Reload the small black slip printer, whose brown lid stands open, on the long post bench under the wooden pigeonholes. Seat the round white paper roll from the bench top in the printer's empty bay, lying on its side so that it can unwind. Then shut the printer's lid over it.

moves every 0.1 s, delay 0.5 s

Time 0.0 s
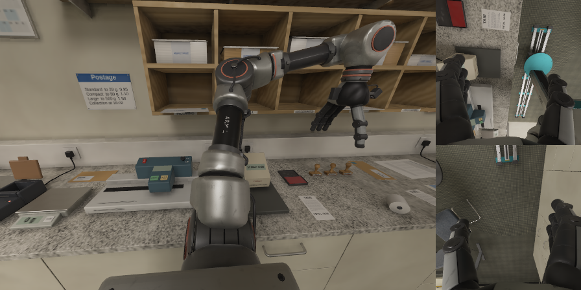C523 R656550239500600500493500600126t500425645i523574647m500574647r477574647e585518200 L593535358500600500508500400126t500576645i523426647m500426647r477426647e513500361

hold
B504500500
B513500500
B526500500
B539500500
B550500500
B557500500
B561501500
B562501501
B560500501
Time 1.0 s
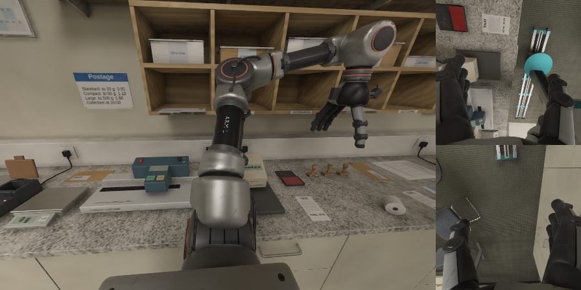C523 R657549239501600500493500600126t500425645i523574647m500574647r477574647e584518200 L593535358501600500508500400126t500576645i523426647m500426647r477426647e512500361

B555500500
B548500500
B539500500
B527500500
B514500500
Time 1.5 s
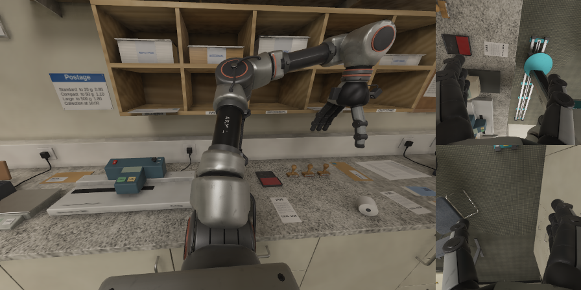C523 R656550239500600500492500600126t500425645i523574647m500574647r477574647e582518200 L593535358500600500508500400126t500576645i523426647m500426647r477426647e509500361

hold
hold
hold
hold
hold
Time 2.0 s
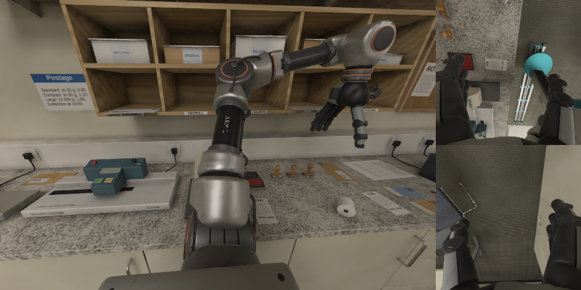C523 R656551239499600500492500600126t500425645i523574647m500574647r477574647e583518200 L593536358500600500508500400126t500576645i523426647m500426647r477426647e511500361

hold
hold
hold
hold
hold
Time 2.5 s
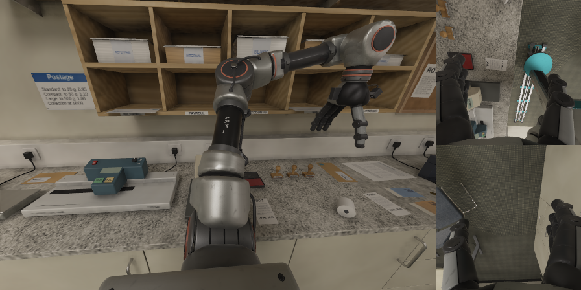C523 R656550239500600500493500600126t500425645i523574647m500574647r477574647e585518200 L593535358500600500508500400126t500576645i523426647m500426647r477426647e513500361

Li500498499r500498499
Li500491496r500491496
Li500483491r500483491
Li500481489r500481489
Li500481487r500481487
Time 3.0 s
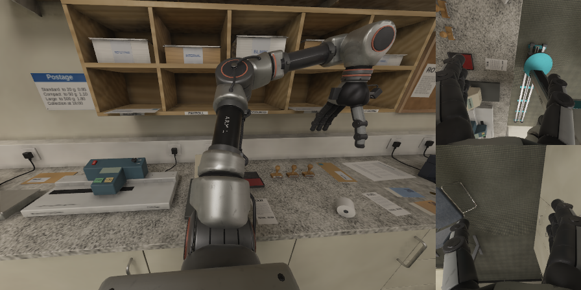C523 R656550239500600500493500600126t500425645i523574647m500574647r477574647e585518200 L593535358500600500508500400126t500576645i523426647m500426647r477426647e513500361

Li500486490r500486490
Li500492494r500492494
hold
hold
L506506502500502498500t500494500m500506500
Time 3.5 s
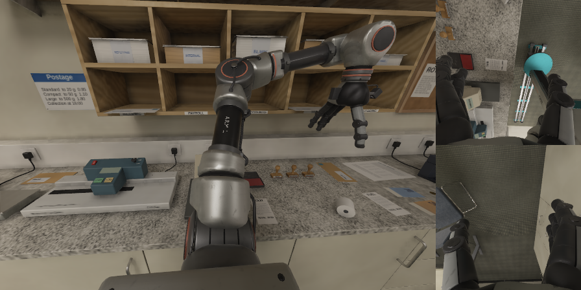C523 R656550239500600500493500600126t500425645i523574647m500574647r477574647e585518200 L593535358500600500508500400126t500576645i523408637m500426647r477408637e513500361

L514513504499505497500t500489500m500511500
L525523508498508495500t500489500m500512500
L533531511497510492500t500490499m500511499
L538537512497512490500t500492500m500511500
L540541513497513489500t500493500m500510500
L539545512497514488500t500494500m500505500
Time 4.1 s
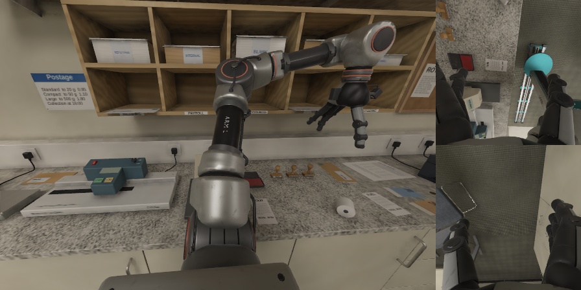C523 R656550239500600500492500600126t500425645i523574647m500574647r477574647e585518200 L594536358501600500507500400126t500574645i523397629m500428647r477397629e513500362

L537548511497515488500t500494499m500503500
L534550511497514488500t500502500m500505500
L531552511497514487500t500493501i500502502m500519499r500502502
L527555510497514487500t500498500i500500499m500499500r500500499
L523556508497514488500t500496499m500495500
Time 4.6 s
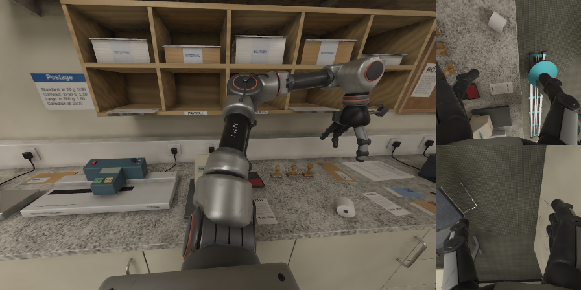C523 R656550239500600500492500600126t500425645i523574647m500574647r477574647e585518200 L612553363514599493486495401096t500560646i523398629m500446647r477398629e521510367

L519552507497513489500
L515546506497511490500i500498498r500498498
L510535504498508492500i500498498r500498498
L506523503499505494500
L503511501
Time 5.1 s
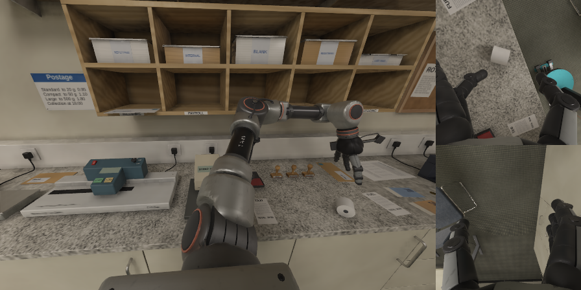C523 R656550239500600500492500600126t500425645i523574647m500574647r477574647e585518200 L630581368531593481458496409078t500554646i523399630m500459646r477399630e529527375

Li500498498r500498498
hold
hold
L500509499500499500500t500497500i500494495m500503500r500494495
L500519497
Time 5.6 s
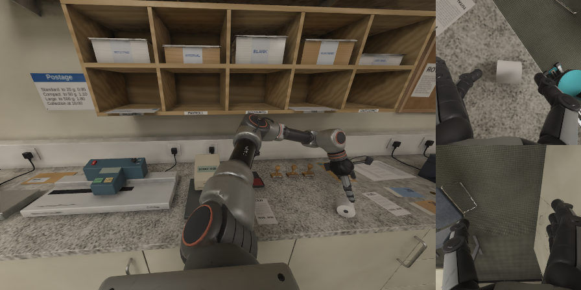C523 R656550239500600500492500600126t500425645i523574647m500574647r477574647e585518200 L637603371540587471442500419085t500552645i523402633m500450647r477402633e532541378

L500522497500499500500t500493500i500496496m500510500r500496496
L500520498500499500500t500496500i500497497m500504500r500497497
L500517499m500505500
L499515500t500498500m500502500
L499509500t500498500
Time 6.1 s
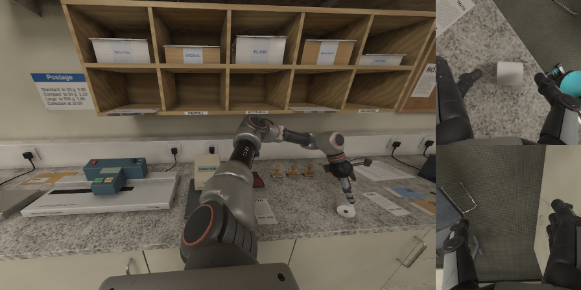C523 R656550239500600500492500600126t500425645i523574647m500574647r477574647e585518200 L638605371541587471442500418084t500552645i523403634m500450647r477403634e532542378

Lt500497500
Lt500498500m500504500
Lt500494500i500504504m500512499r500504504
Lt500495500i500499500m500504500r500499500
Lt500491500m500505500
